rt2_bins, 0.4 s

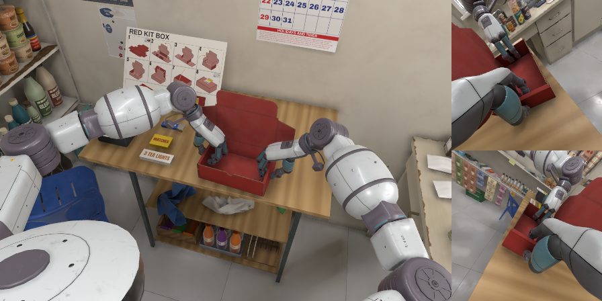R 807 -219 860, 0 5 -100, 10 99 5, 2, tips 26 62 144, 36 84 154, 6 85 153. L 833 21 846, 0 11 -99, -1 99 11, 3, tips 18 -49 150, 37 -70 148, 7 -74 150. Base. Camera 75 -253 1720, 67 18 -72, 28 -96 2

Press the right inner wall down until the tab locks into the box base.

0 128 130 124 86 132 128 255 128 128 128 128 128 128 128 128 128 128 128 128 128 128 128 255 128 128 128 128 128 128 128 128 128 128 128 128
